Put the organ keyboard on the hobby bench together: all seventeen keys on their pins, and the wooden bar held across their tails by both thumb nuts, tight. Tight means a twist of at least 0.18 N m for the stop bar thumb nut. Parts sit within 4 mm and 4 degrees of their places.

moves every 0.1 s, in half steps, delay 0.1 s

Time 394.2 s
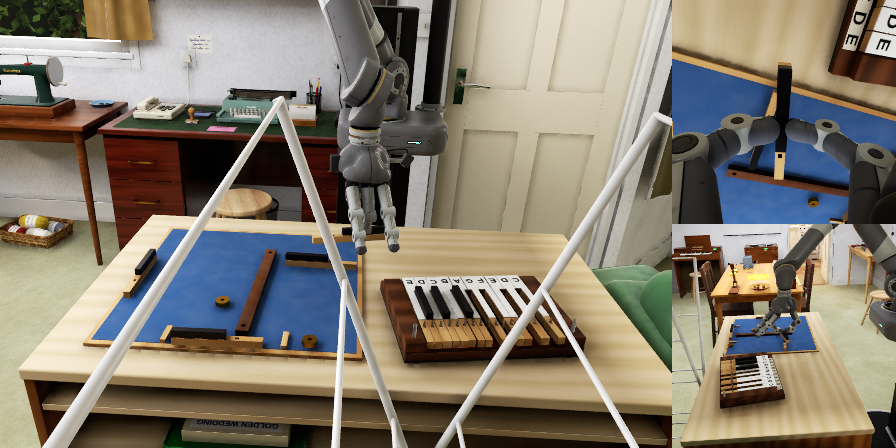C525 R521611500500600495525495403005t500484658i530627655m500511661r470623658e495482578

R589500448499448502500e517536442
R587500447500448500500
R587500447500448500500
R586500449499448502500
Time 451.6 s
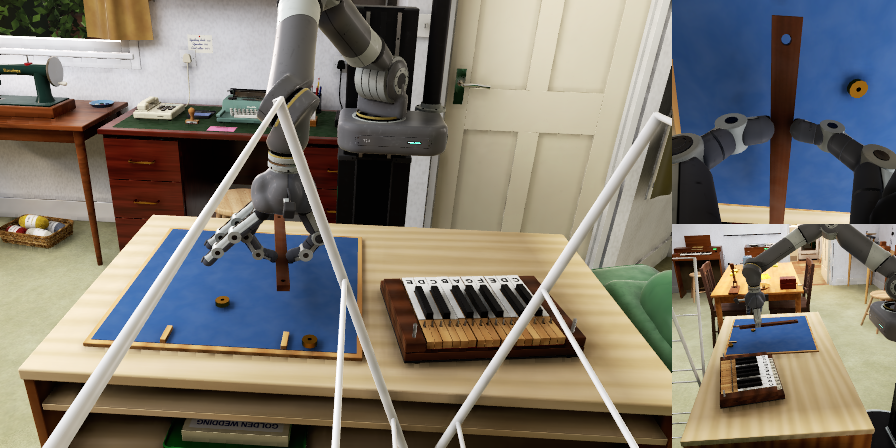C525 R484614473495600499401495485014t500479659i530626655m500516660r470627655e491500561

R588500535503466499500
R590500529503464499500
R589500522503464499500
R588498515502464496500
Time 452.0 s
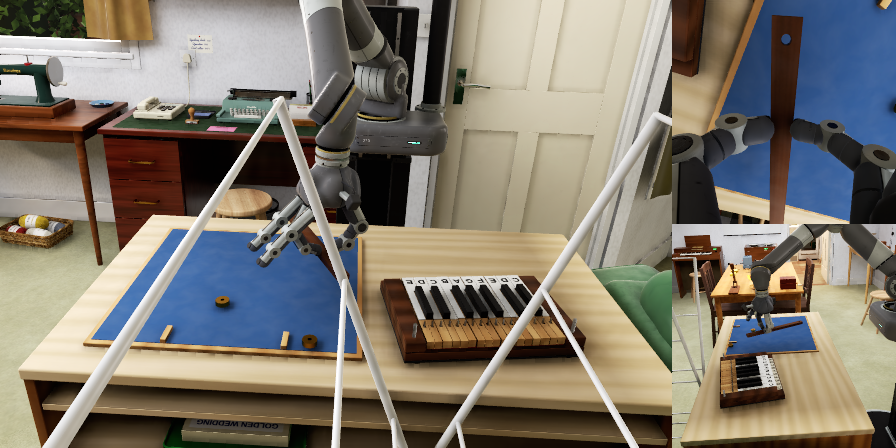C525 R503614481495600499410495458014t500479659i530626655m500516660r470627655e496493565

R586498508502464496500e517498492
R585500501503466499500e517504486
R585502490503466499500e521510477
R587500482501464498500e526516472
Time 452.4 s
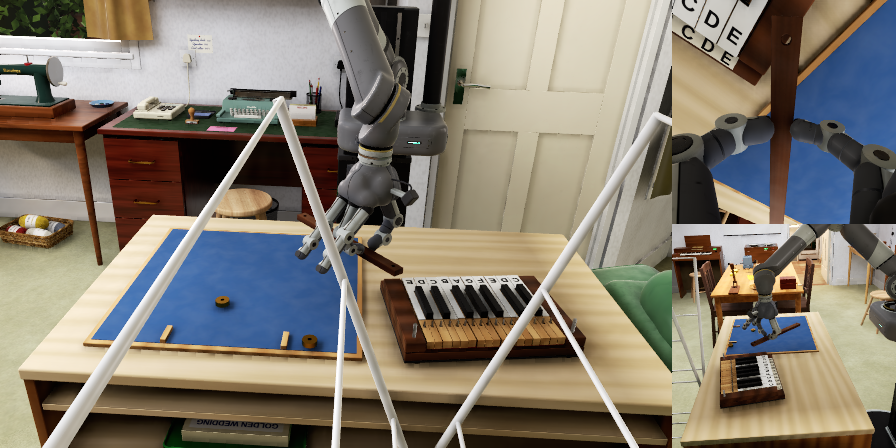C525 R523614483496600499425496434014t500479659i530626655m500516660r470627655e500492563

R586500475501464498500e527522468
R584500468501466498500e530528461
R585498457501466498500
R584500450501464498500
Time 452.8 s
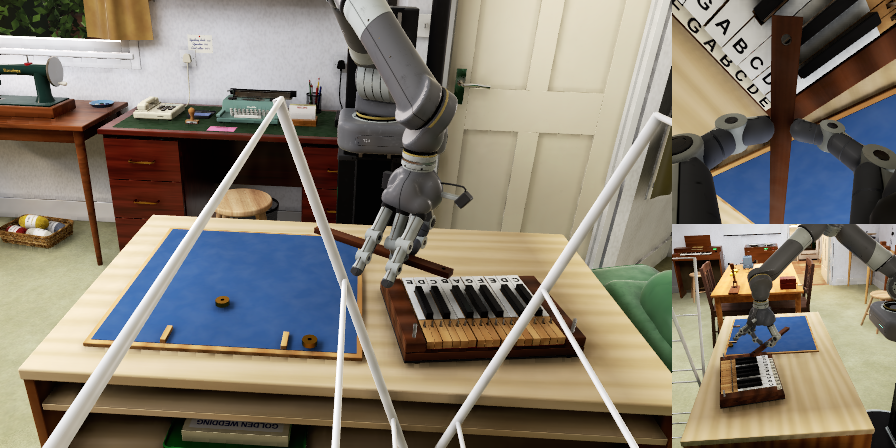C525 R542614477497600499445498416014t500479659i530626655m500516660r470627655e507497556

R584500443501464498500
R583500436501464498500
R584500430501464498500
R581500427499466497500
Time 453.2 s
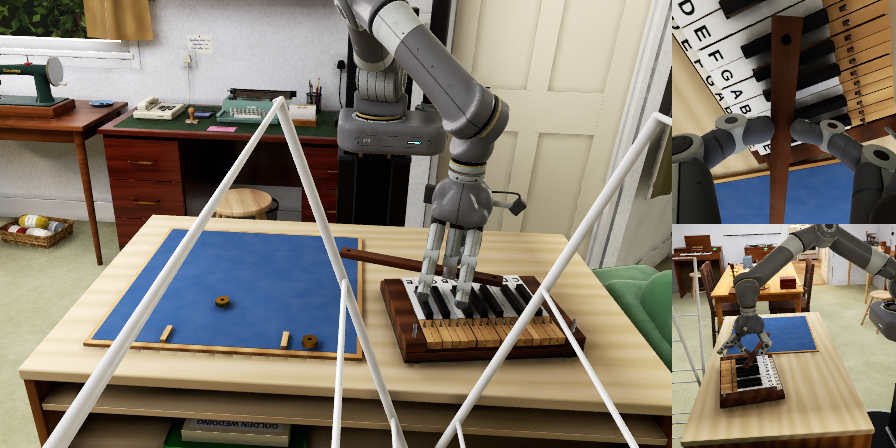C525 R561614464499600500471500404014t500479659i530626655m500516660r470627655e518507545

R571500433499470497500
R559500441498474499500
R551498444498478499500
R543500451498482499500
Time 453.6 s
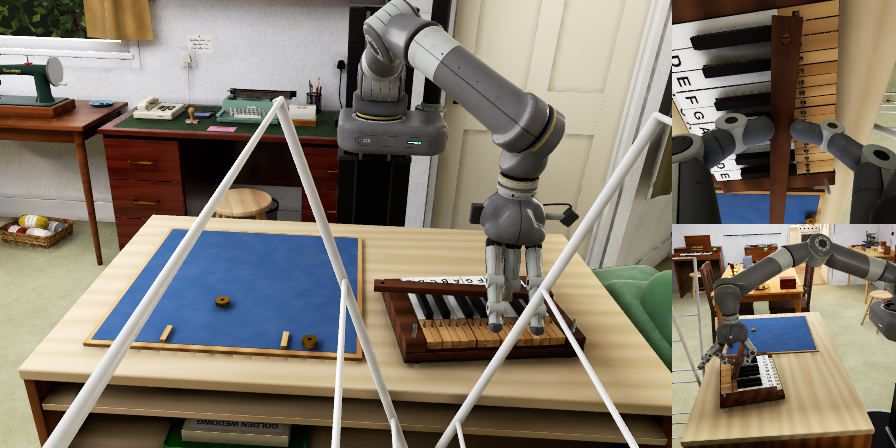C525 R577614450500600501494501400014t500479659i530626655m500516660r470627655e534522535

R535500461498484499500
R530500467498486499500
R521504477498492499500
R513510486500496500500
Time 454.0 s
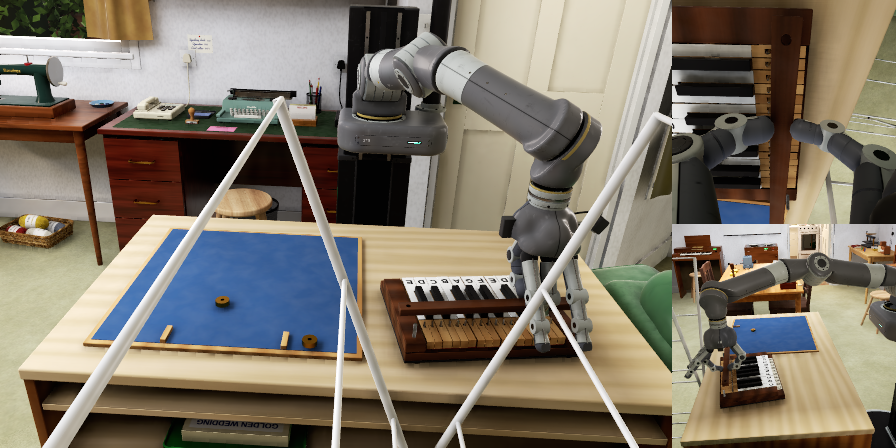C525 R585614441501600501508501400014t500479659i530626655m500516660r470627655e549537532

hold
hold
hold
hold
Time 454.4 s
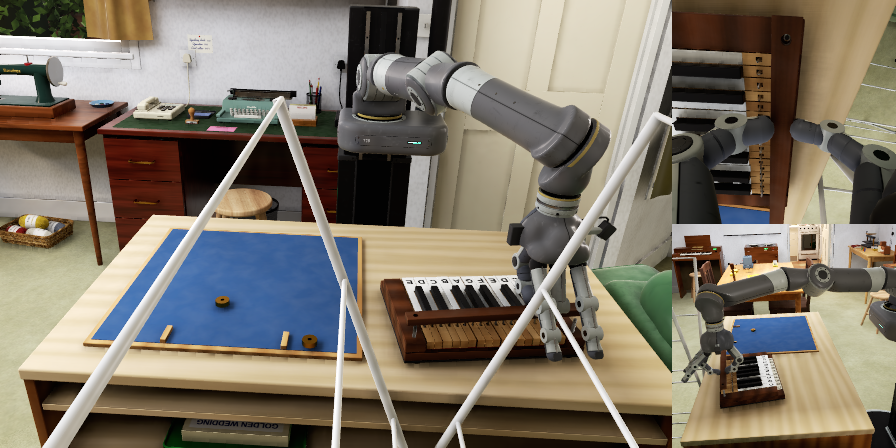C525 R587615439501600501509501400014t500479659i530626655m500516660r470627655e554543532

R503502499497500503500
R501506498496498505500
R500510500
R500516500
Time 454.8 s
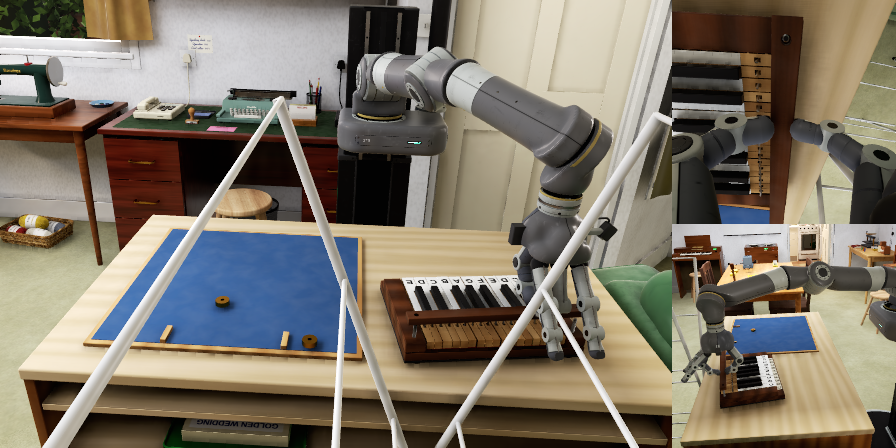C525 R587616439500600499510499401014t500479659i530626655m500516660r470627655e554542532

R500518500
R499520502
R499522502
R498520499
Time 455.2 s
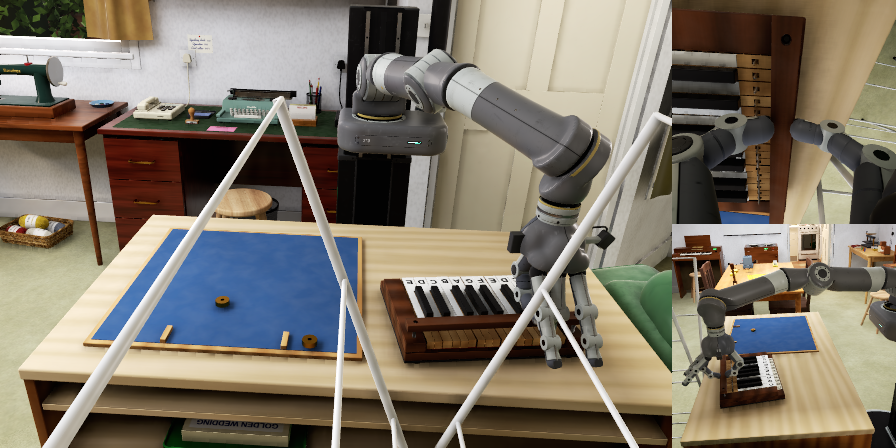C525 R587620439499600499510499401014t500479659i530626655m500516660r470627655e553543532

R498514499
R500510500
hold
hold
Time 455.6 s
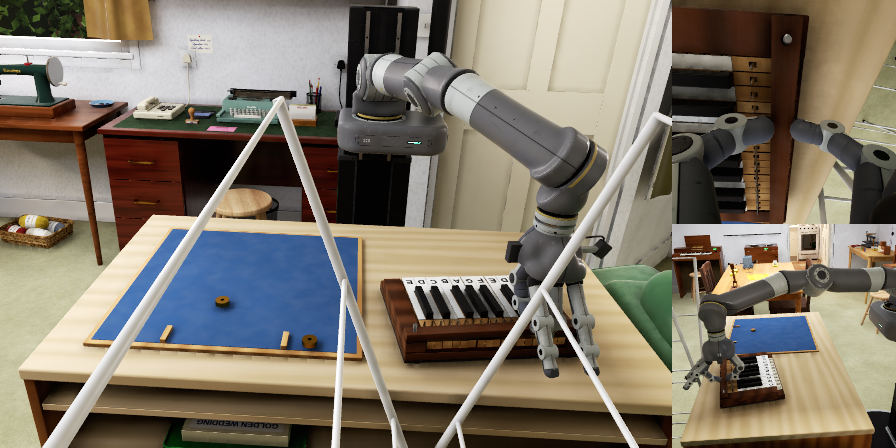C525 R587624439499600499510499401014t500479659i530626655m500516660r470627655e553544531

hold
Rt500508495m500489494
Rt500503498m500496498
Rt500499500m500501500
Rt500498500m500502500
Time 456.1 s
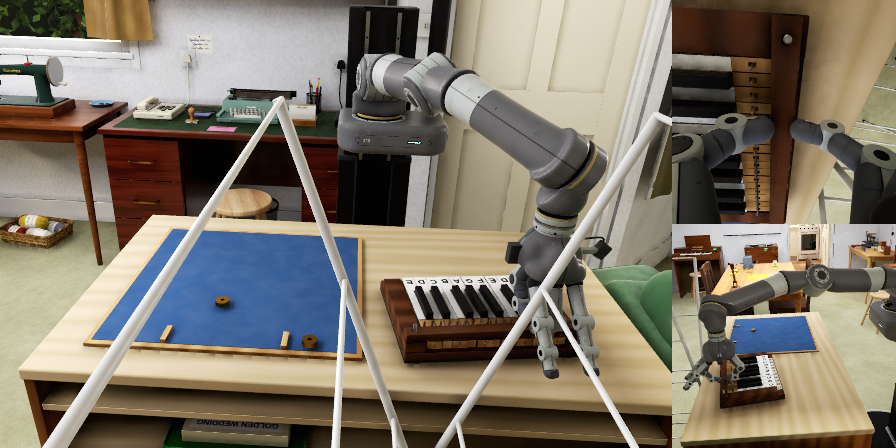C525 R587624439499600499510499401014t500479658i530626655m500516660r470627655e553544531

Rt500496500m500504500
Rt500494500m500508500
Rt500496500i500499501r500499501
Rm500504500
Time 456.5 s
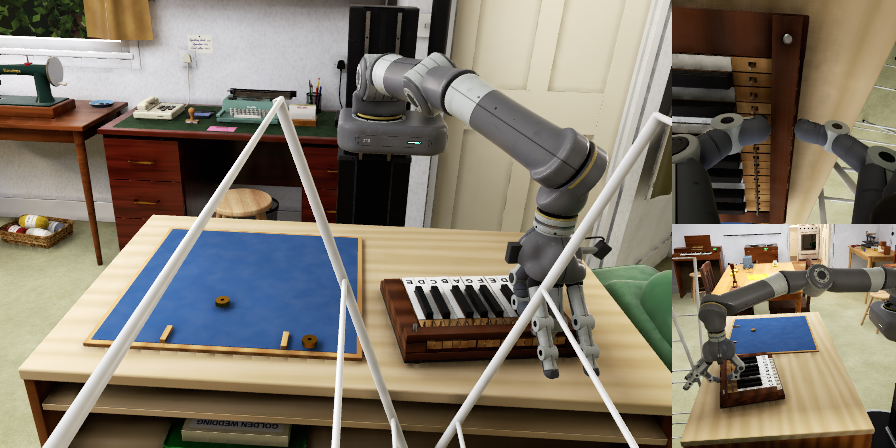C525 R587624439499600499510499401024t500474658i530626655m500521660r470627655e553544531

Rr500498501
Ri500499501r500499501
hold
R497492501t500501500
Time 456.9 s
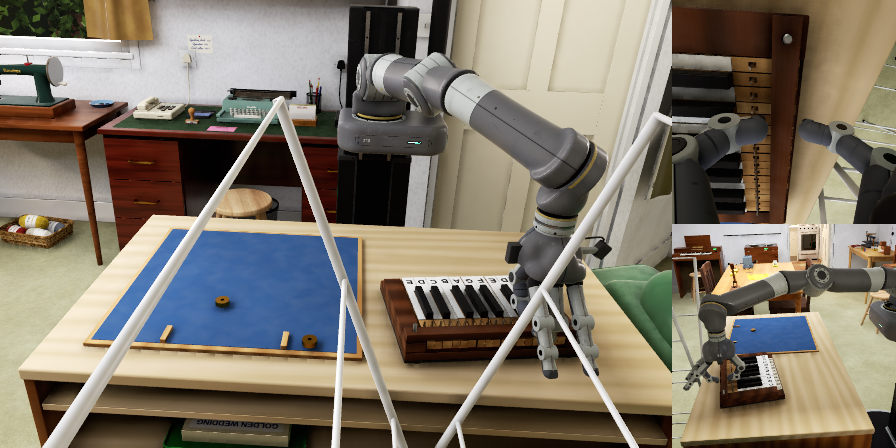C525 R587624439499600499510499401028t500473658i530625656m500524660r470625656e553544531

R492482503
R477470512e455452504
R461468524
R438476536
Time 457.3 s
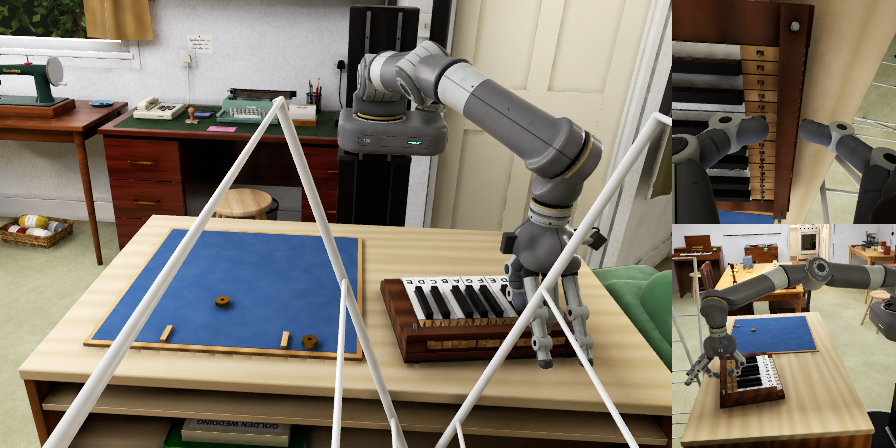C525 R584619440499600499510499401027t500474658i530625657m500524660r470625657e548539531

R425490545
R414496549
R407498553e406442530
R405500552e410452534
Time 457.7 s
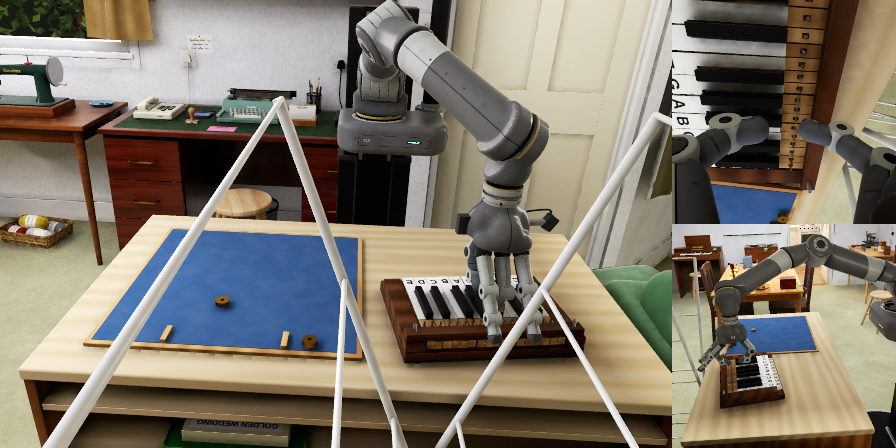C525 R566617450499600498510498401027t500474658i530625657m500524660r470625657e528521536

R404502549e420458537
R404500545e429464536
R403500540
R403500536
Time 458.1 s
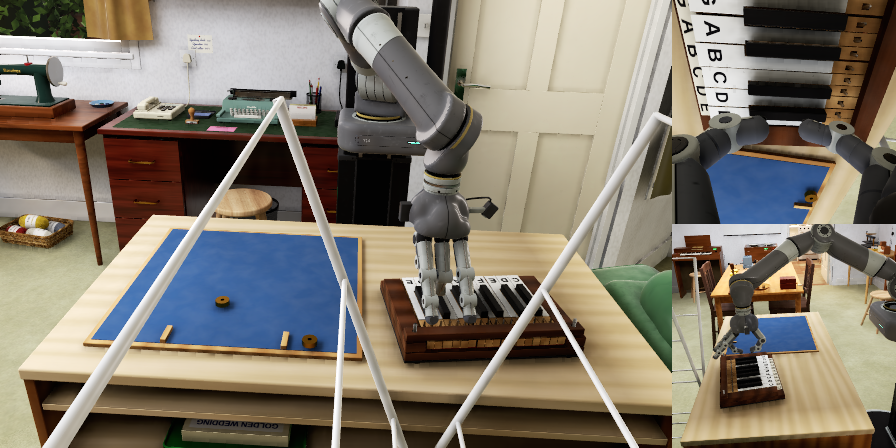C525 R545617461499600498510499401027t500474658i530625657m500524660r470625657e510511544

R402500533
R403500527
R403500522e449494530
R402500518e450500528
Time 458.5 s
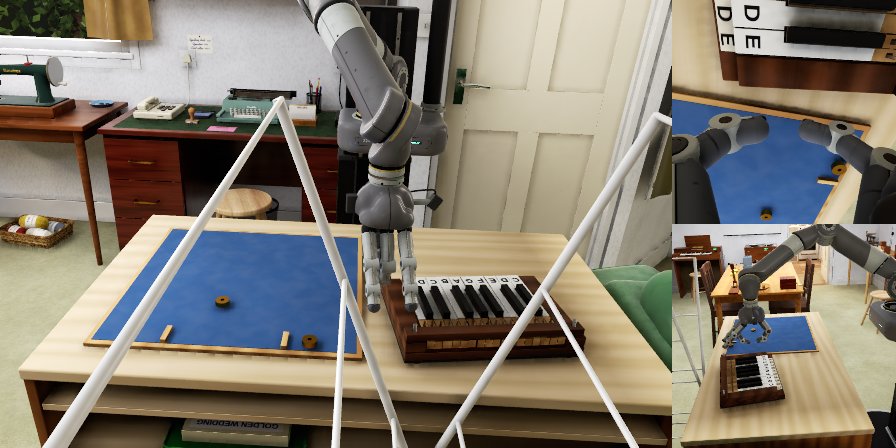C525 R523617468499600499510499401027t500474658i530625657m500524660r470625657e498506553

R402500513e456502524
R403500507e462506520
R403500503e464510517
R402500500
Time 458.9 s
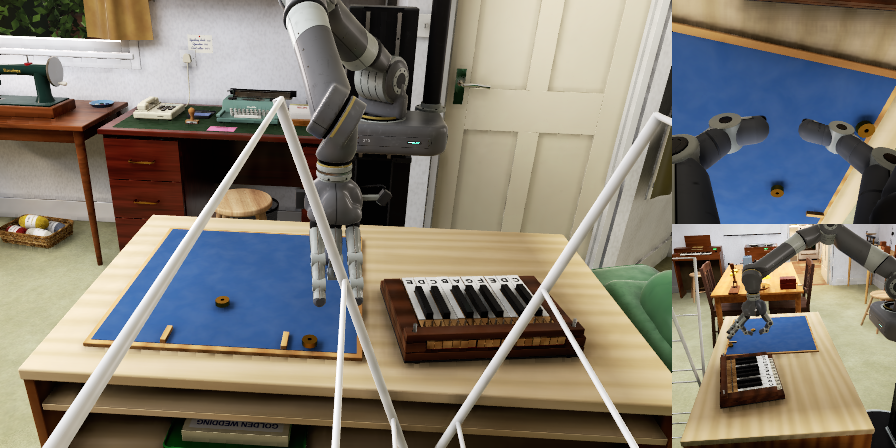C525 R501617470500600499510499401027t500474658i530625657m500524660r470625657e487506559

R401500495
R403500492
R400502488502500501500
R401510487
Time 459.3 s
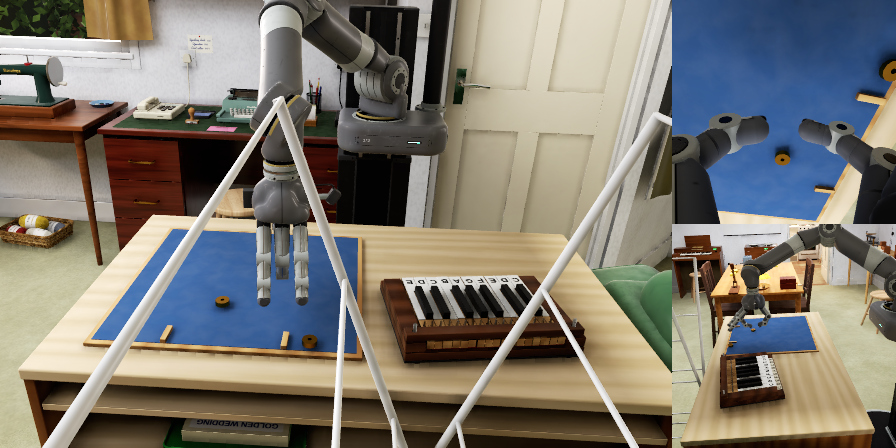C525 R479617469500600499510500401027t500474658i530625657m500524660r470625657e481510561

R406520485500500500500e474550490
R419532486
R431540489
R458532492
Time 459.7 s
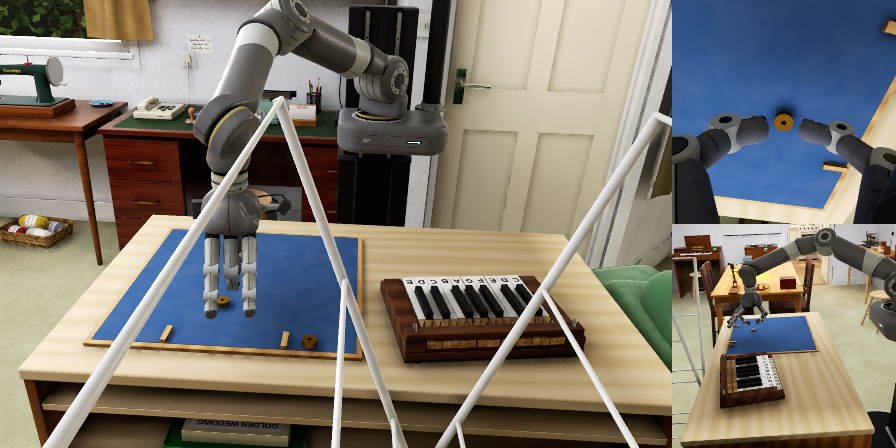C525 R459623466500600500511500401027t500474658i530625657m500524660r470625657e475520559

R480520496
R492508499
hold
hold
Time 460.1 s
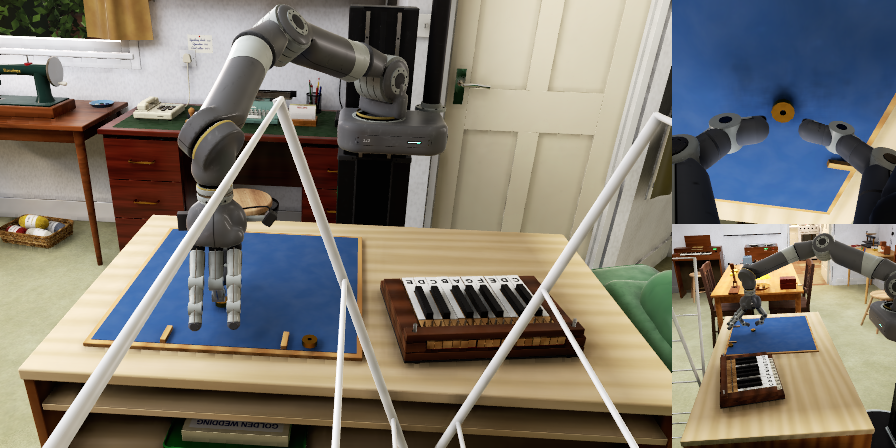C525 R455627465500600500511500401027t500474658i530625657m500524660r470625657e474526557

hold
R502508501
R503516499
R503522499
R500520500
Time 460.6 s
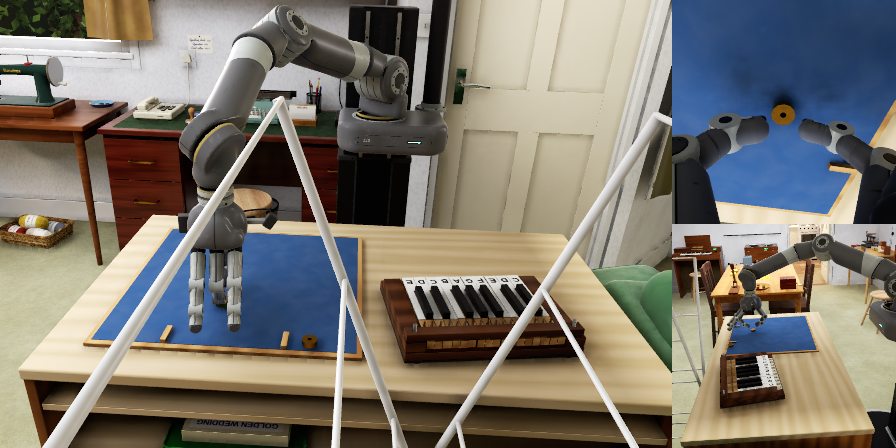C525 R455628465500600500511500401027t500474658i530625657m500524660r470625657e474527556

R500516500
R500512500
R500508500
hold
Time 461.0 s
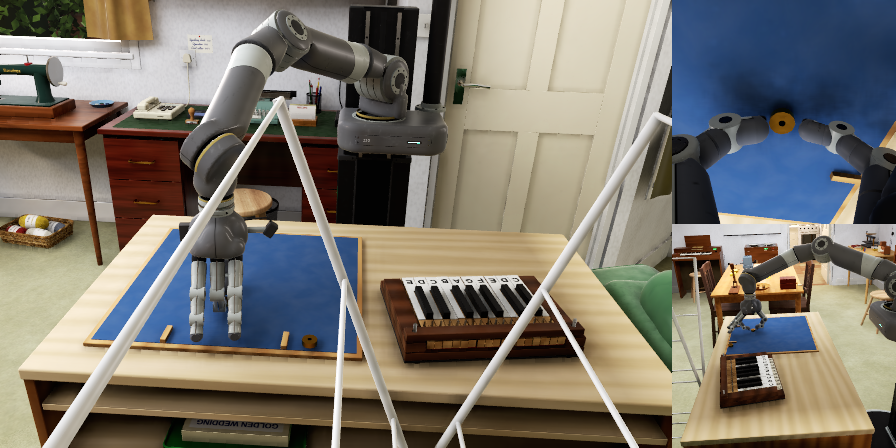C525 R455632465500600500510500401027t500474658i530625657m500524660r470625657e474529556

R500500500
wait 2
Rt500505500m500495500
hold
Rm500495500
Rt500504500m500495500
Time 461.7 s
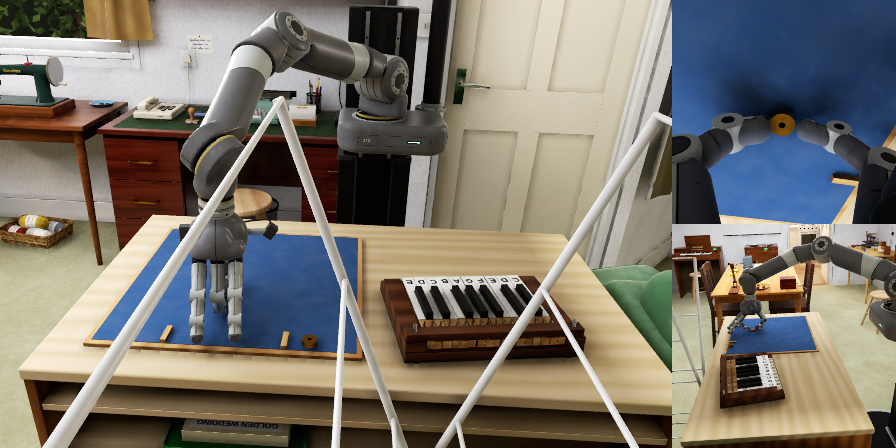C525 R455633465500600500511500401020t500477658i530625657m500521660r470625657e474529556

Rt500500499m500497498
Rt500503497i500495504m500492495r500497503
Rt500506495i500493506m500487492r500493506
Rt500508495i500493506m500486493r500491508
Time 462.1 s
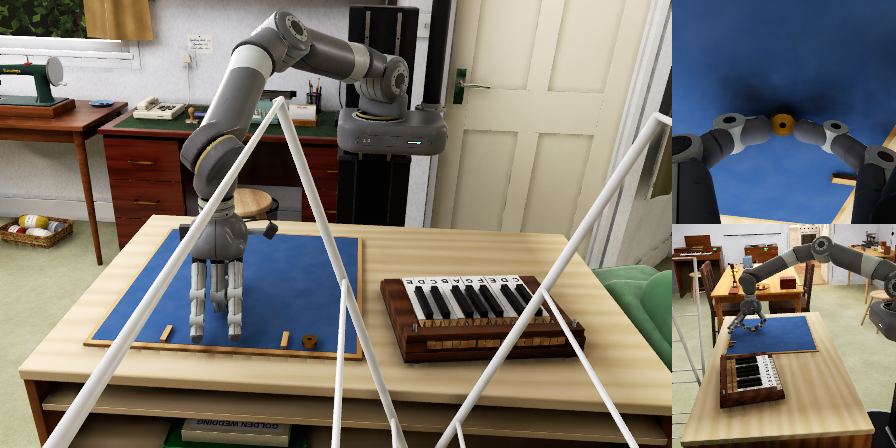C525 R455633465500600500511500401018t500477658i530622659m500519660r470624658e474529556

R500498500t500510495i500492506r500492506
R500494500i500492506r500492506
R500486500i500492506m500486493r500492506
R500476500i500492505r500492505
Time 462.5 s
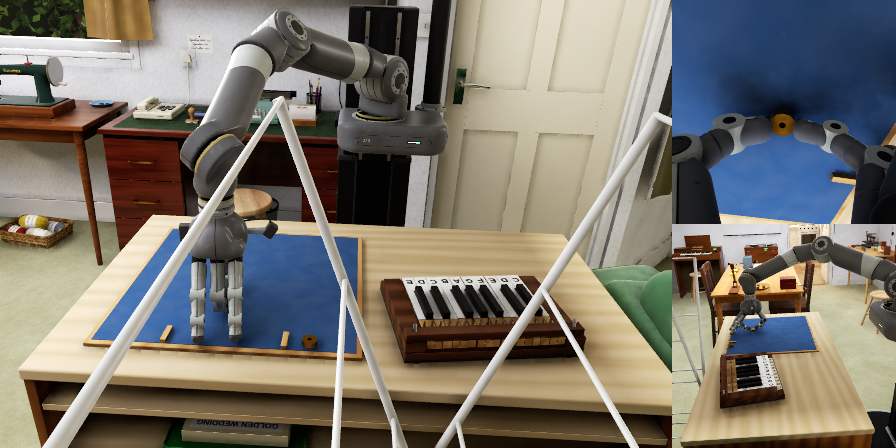C525 R455632465500600500511500401018t500477658i530613666m500518660r470613666e474529556

R500470500i500492505r500493505
R500468500i500492505
R500470500i500492505r500496502
R500474500i500493504r500501499
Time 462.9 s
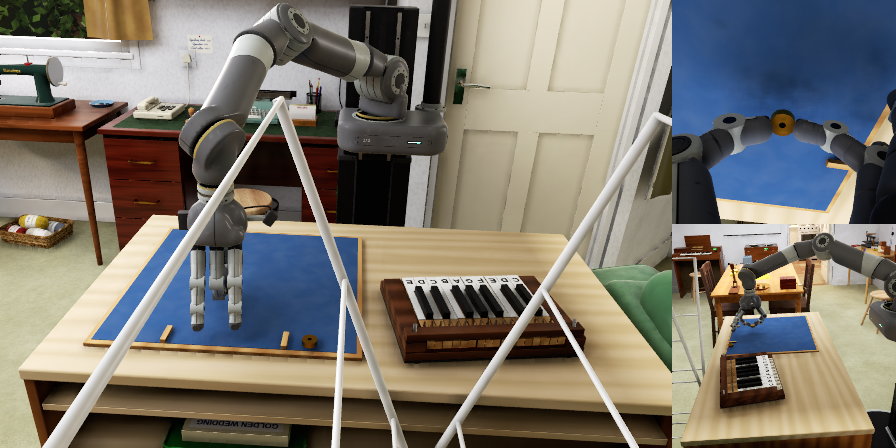C525 R455625465500600500511500401018t500477658i530604672m500518660r470606671e475525557

R500484500
R500494500r500498501
hold
hold
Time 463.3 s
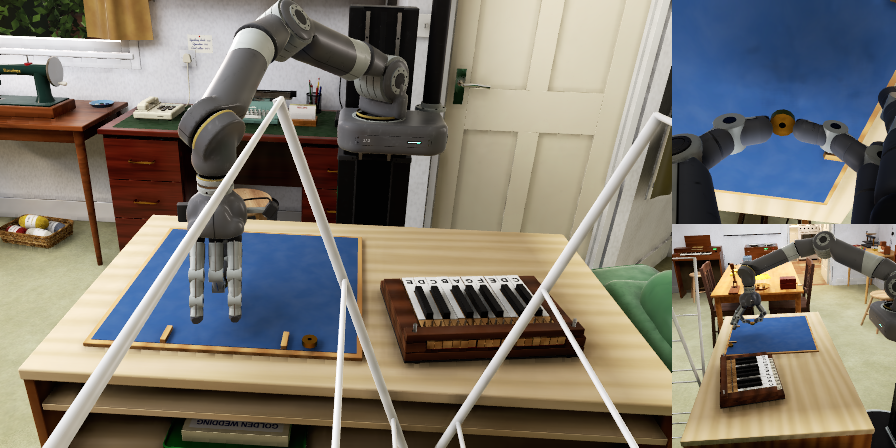C525 R455622465500600500510500401018t500477658i530598675m500518660r470605672e475523557

Ri500509495r500508495
hold
Ri500509495r500509494
Ri500509494r500507495
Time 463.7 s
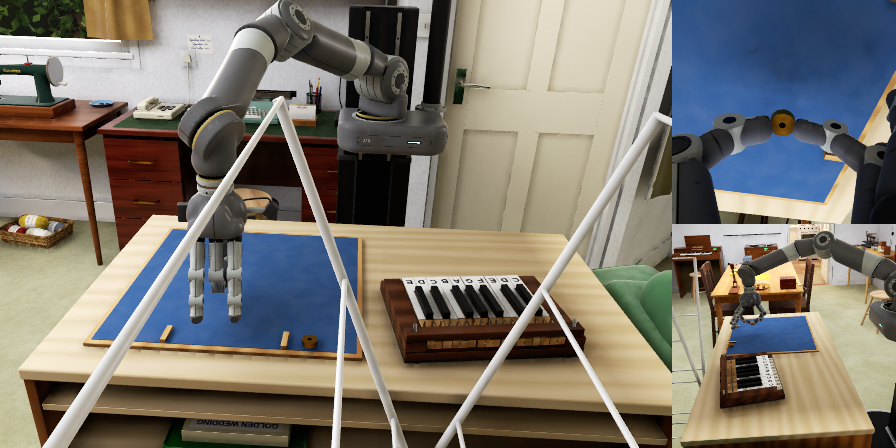C525 R455623465500600500511500401018t500477658i530605671m500518660r470610669e475523557

Ri500509494r500507495
Ri500508494r500507495
Ri500508494r500505496
Ri500507494r500503497
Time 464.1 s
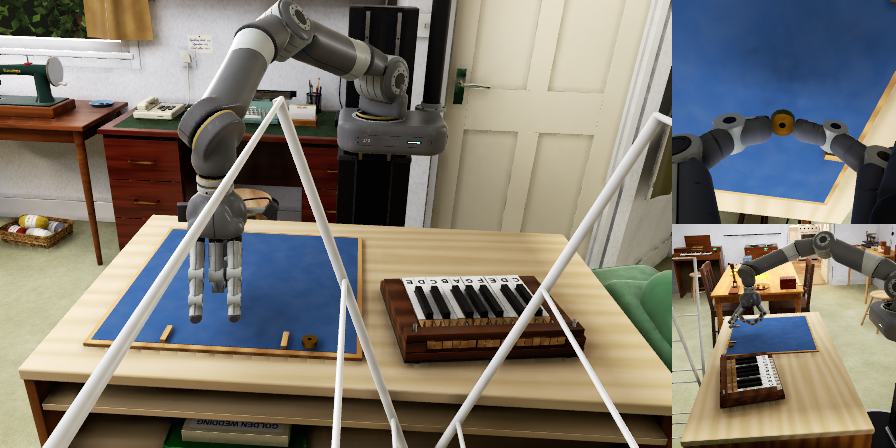C525 R455623465500600500511500401018t500477658i530615665m500518660r470619662e475523557

hold
hold
R504492500500502500500i500506495r500506495
R515482496500506500500r500506495e502494501
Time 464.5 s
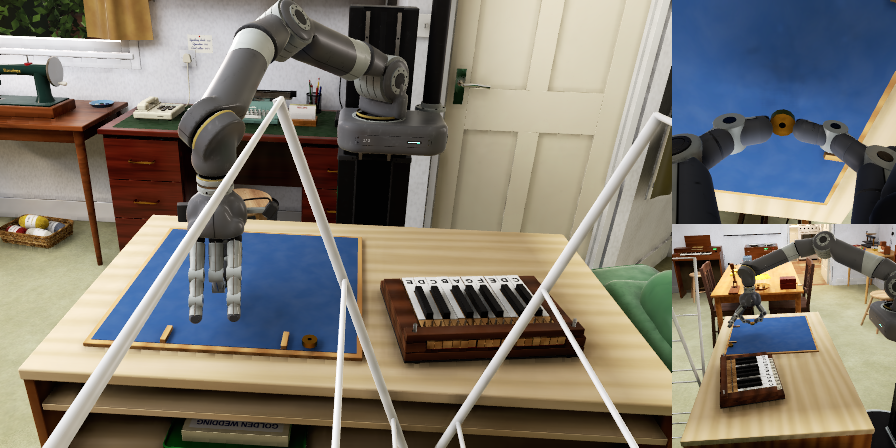C525 R455622465500600500510500401018t500477658i530621660m500518660r470617664e475523557

R534468487500516500500
R555460481500526500500r500505495
R578470471500534500500r500504496
R594488465502540501500
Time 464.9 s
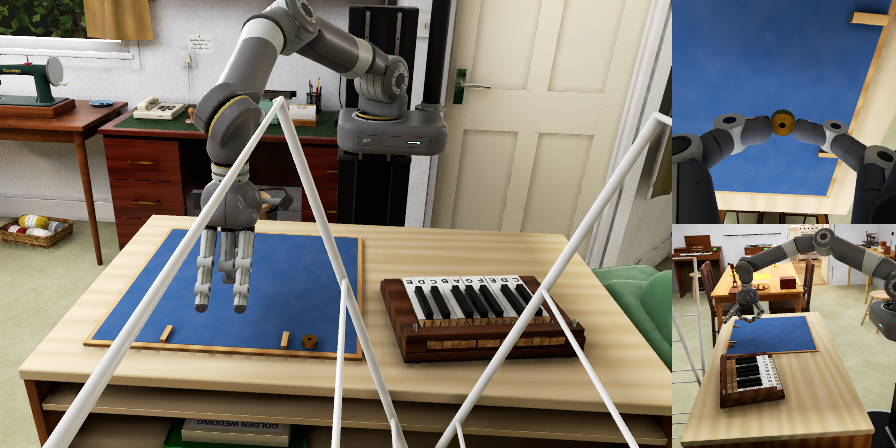C525 R464615462500600500495500400018t500477658i530626656m500518660r470623658e478520556

R600498463502544501500
R601500464500546500500e547504468
R599500465500544500500e546508470
R600500463500544500500e552512466
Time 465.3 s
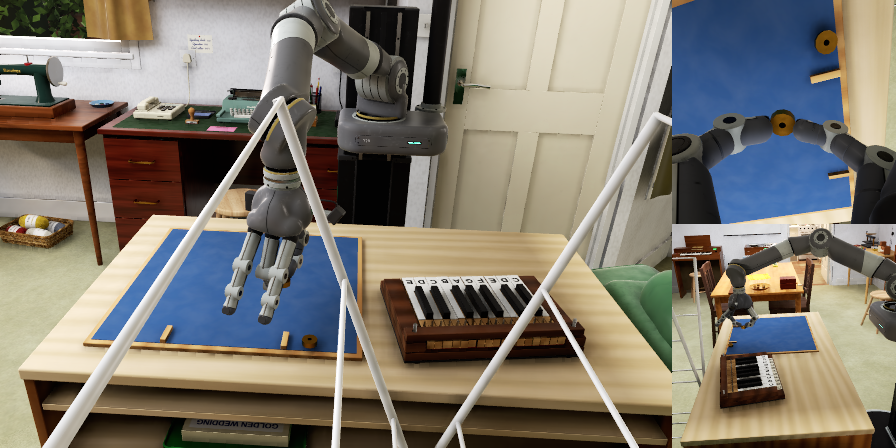C525 R486615454499600501462500408018t500477658i530626656m500518660r470626656e489519549

R602500462500546500500
R602500462498546499500
R600498463498544499500
R599500465500544500500
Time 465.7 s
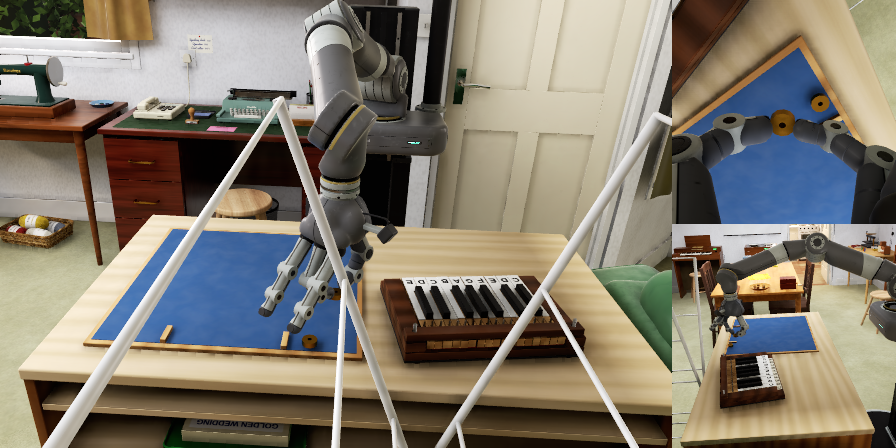C525 R509615445500600501432500427018t500477658i530626656m500518660r470626656e502522541

R600500463500544500500
R595500464500542500500
R582500469499536502500
R565500476499528502500
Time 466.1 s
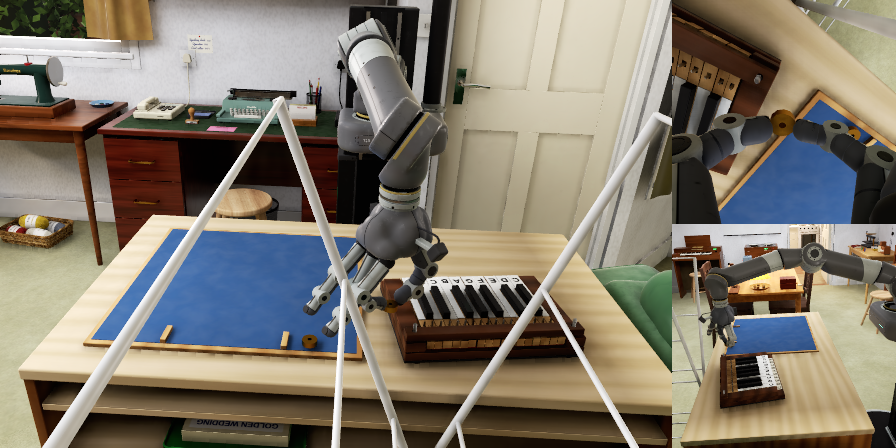C525 R530615437500600501412501453018t500477658i530626656m500518660r470626656e519530534

R541502486498518499500
R518506493498508499500
hold
R501500498500500500500
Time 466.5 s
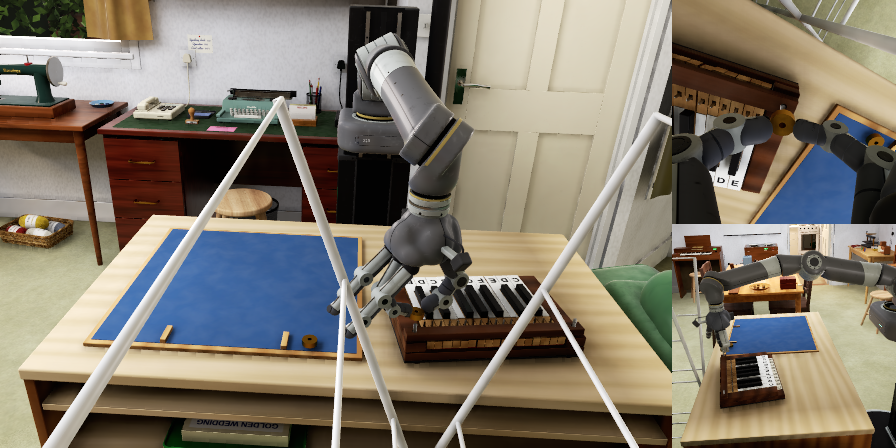C525 R538616434499600501407500464018t500477658i530626656m500518660r470626656e528536531

R500500500
hold
hold
R500500500501502498500
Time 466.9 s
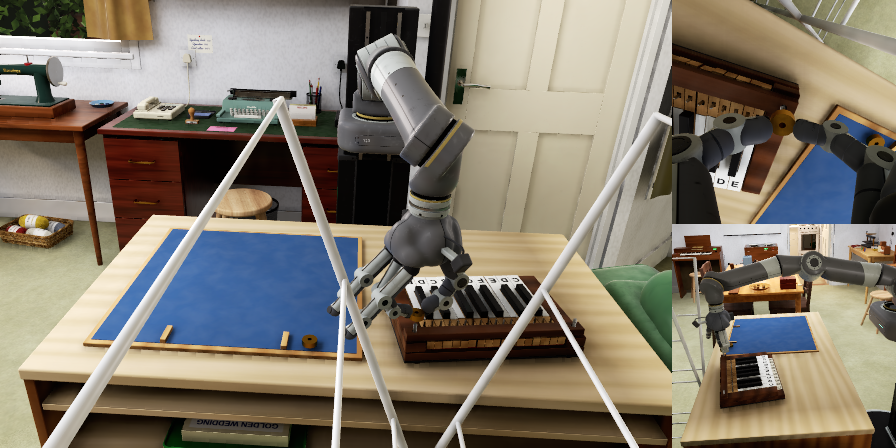C525 R538616434499600501407500464018t500477658i530626656m500518660r470626656e528536531

R500504500
R500510500
R500512500502500501500
R500510500
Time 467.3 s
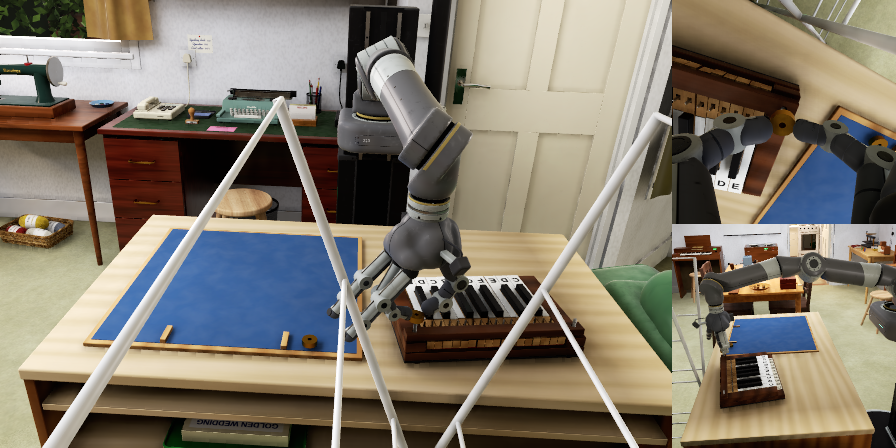C525 R538617434500600502406501465018t500477658i530626656m500518660r470626656e528537531

R500508500
R500504500
R500504500
hold
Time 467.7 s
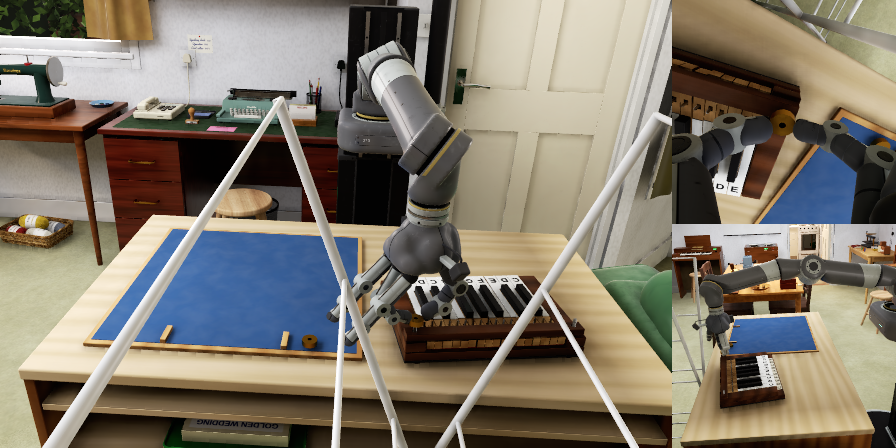C525 R538619434500600502406501465018t500477658i530626656m500518660r470626656e529539531

hold
hold
R500502500
R500504500
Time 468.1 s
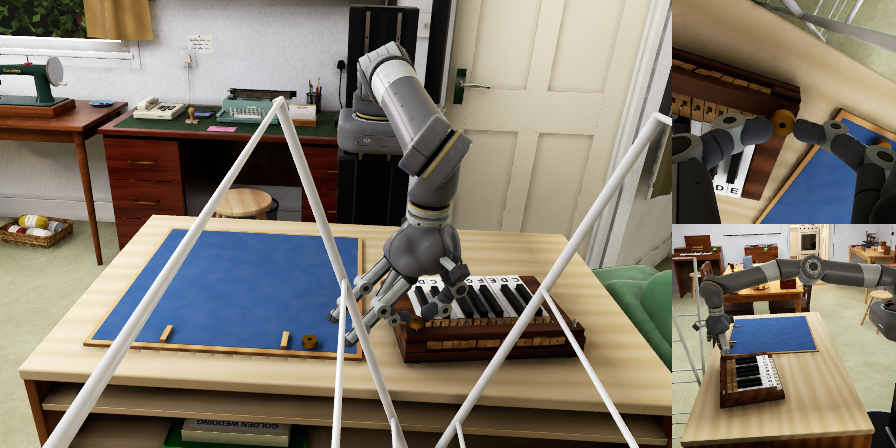C525 R538619434500600502406501465018t500477658i530626656m500518660r470626656e529540531

R500506500
R500506500
R499504502
R499502502500502500500
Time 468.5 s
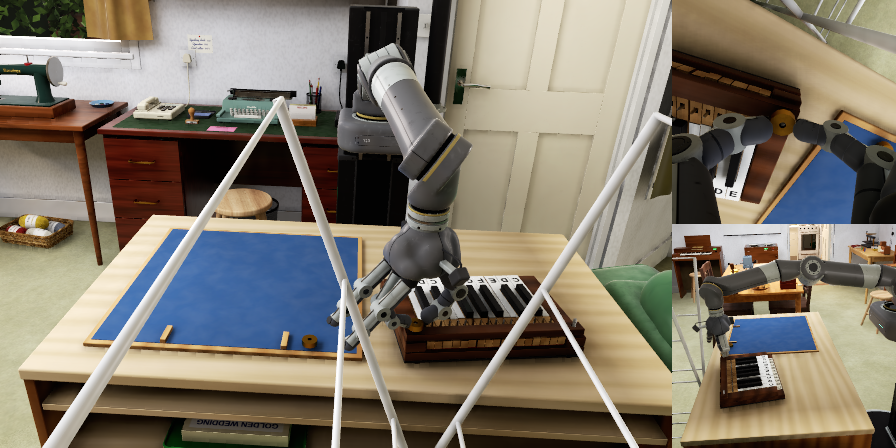C525 R538621434500600502406501465018t500477658i530626656m500519660r470626656e529540530

R499502502500512500500
R499502502500528500500
R499500502500554500500
R498500504500578500500e489494500
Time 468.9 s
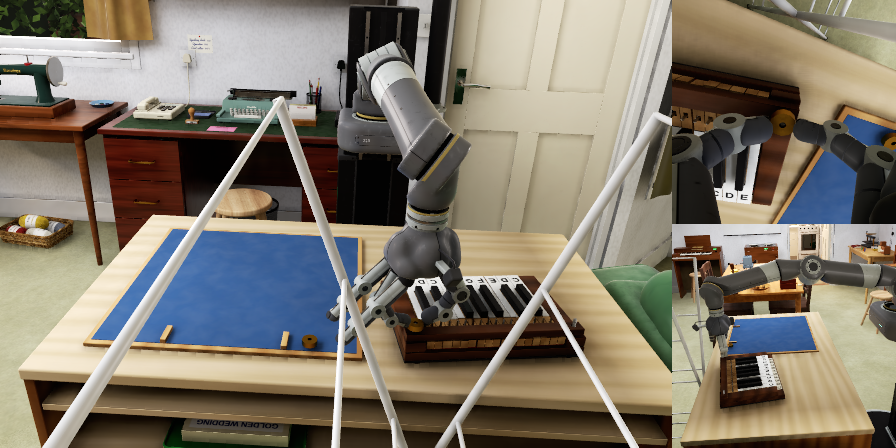C525 R538621434500600502402501481018t500477658i530626656m500519660r470626656e529540531

R500500504500590500500
R500500504500594500500
R501500503500594500500
R501500503500594500500
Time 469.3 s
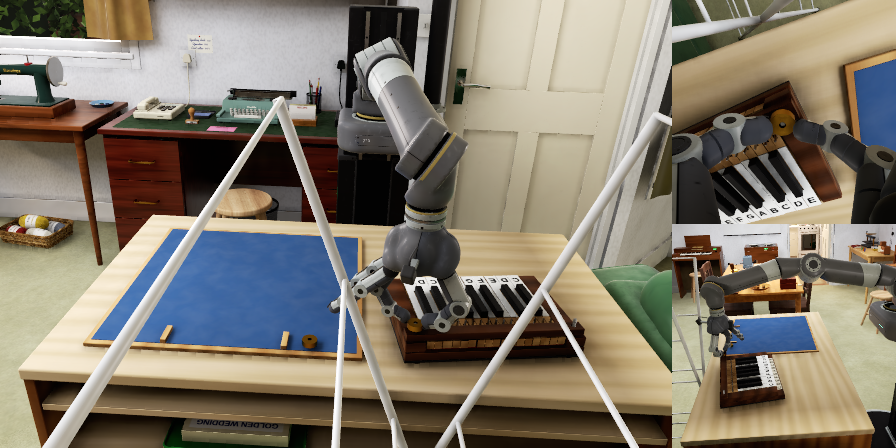C525 R538621434501600501412501547018t500477658i530626656m500519660r470626656e527538531

R501500503500594500500
R501500503500594500500
R501500503500592500500
R501500503500584500500e496492500
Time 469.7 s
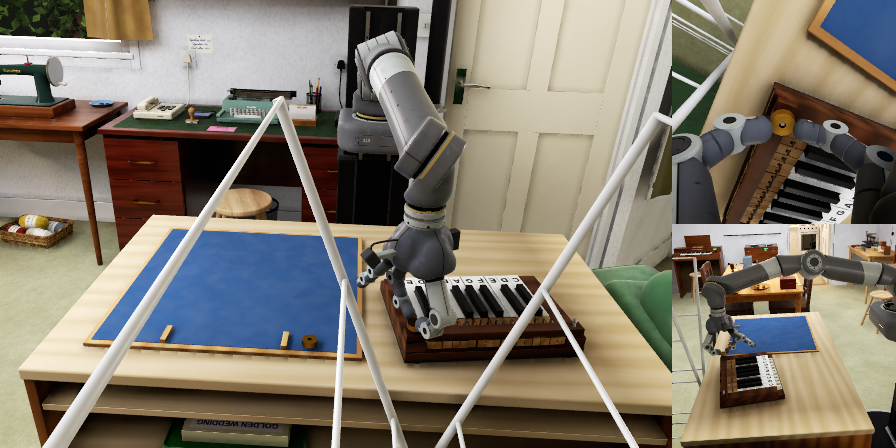C525 R538621435502600500466501594018t500477658i530626656m500518660r470626656e527535532

R501500503500562500500
R501500503501538498500
hold
R500500500502504501500
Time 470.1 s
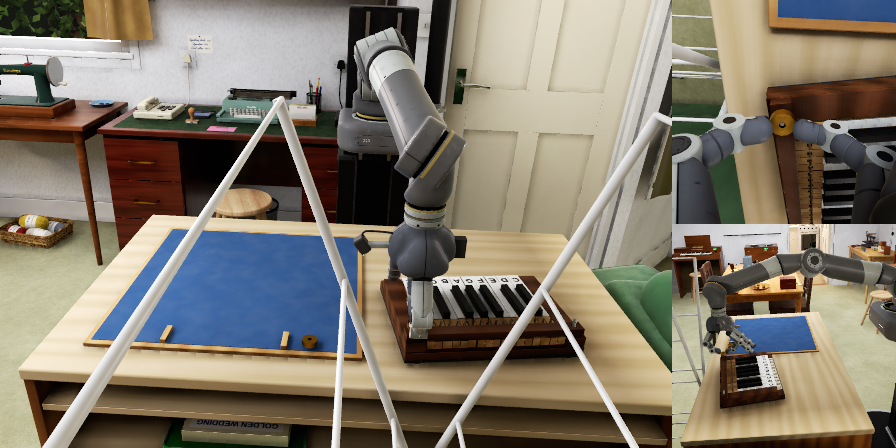C525 R538621435502600499507501600018t500477658i530626656m500518660r470626656e527533532

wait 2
Rt500507496m500489494
Rt500503499m500496499
Rt500499500m500501500
Rt500498500m500502500
Rt500496500m500504500
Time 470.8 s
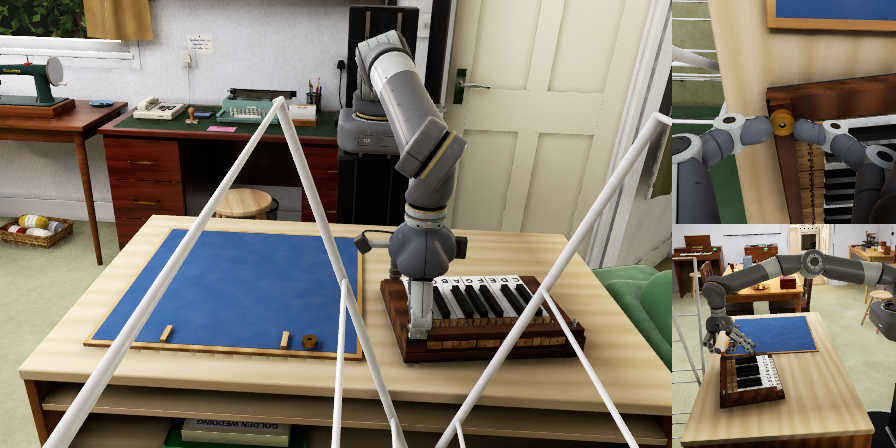C525 R538621435502600500507500600018t500477658i530626656m500519660r470626656e528534532

Rt500497500m500504500
R500498500t500499500i500499501r500499501
hold
hold
hold
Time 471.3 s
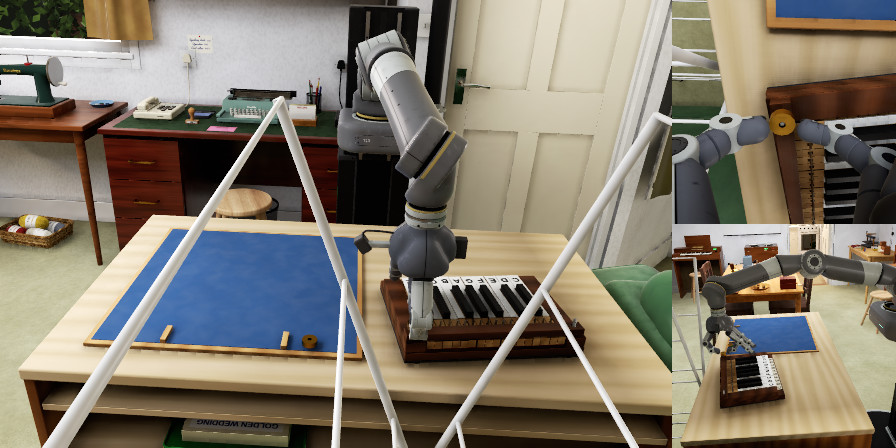C525 R538621435502600500507500600025t500474658i530626656m500523660r470625656e528534532

R500500500498498499500
R500500500500488500500
R499498502500474500500
R500500500500446500500
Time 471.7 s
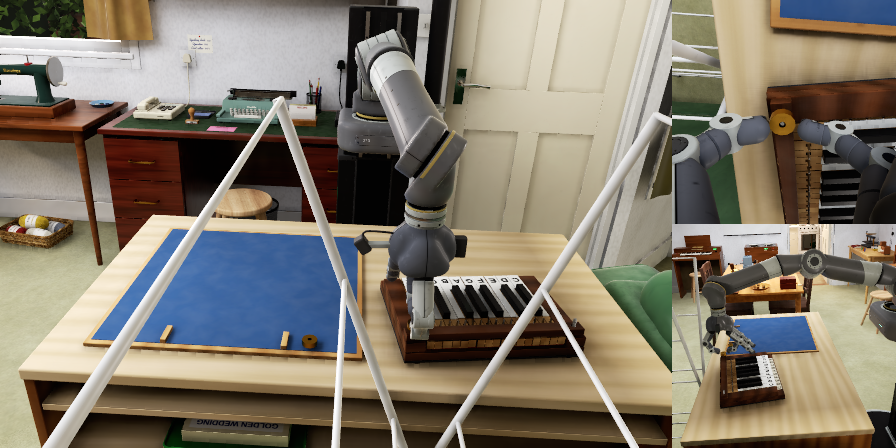C525 R538620435502600500500500600025t500475658i530625656m500523660r470625656e528534532

R497498501500422500500
R498500499500410500500
R498500499499408502500
R502502501499406502500
